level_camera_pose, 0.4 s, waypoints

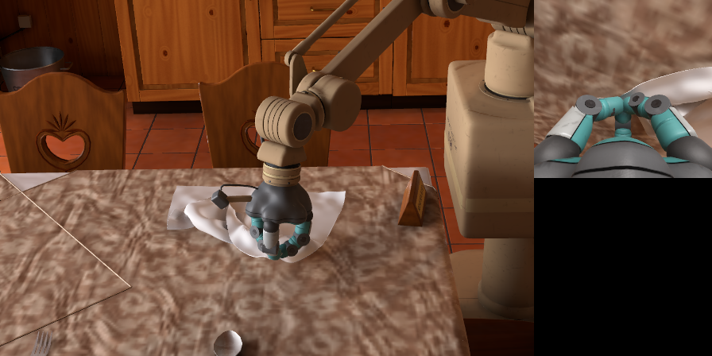R -26 790 1224, -11 98 -18, 24 21 95, 1, tips 0 -9 112, 9 5 112, -10 6 112. Camera 1603, -2 47 88, 100 5 0
R493697556489598482524521595001t500500500i500500500m500500500

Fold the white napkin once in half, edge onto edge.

R495695557488598481524521595000t500507493i488493488m513492487
